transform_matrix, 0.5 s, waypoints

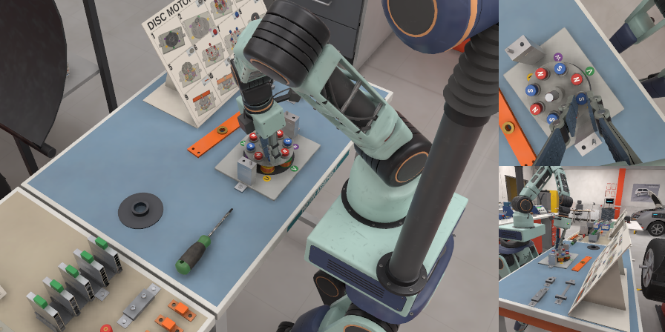R 317 -52 69, -9 -20 -98, -93 37 1, 19. Base. Camera -149 731 1039, 37 -55 -75, -82 -57 1
matrix: -0.356 -0.930 -0.085 0.317 -0.908 0.366 -0.201 -0.052 0.218 0.006 -0.976 0.069; gripper: 0.019
base: 0.000 0.000 0.000

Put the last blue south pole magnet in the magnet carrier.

matrix: -0.356 -0.930 -0.086 0.316 -0.908 0.366 -0.202 -0.051 0.219 0.006 -0.976 0.079; gripper: 0.034
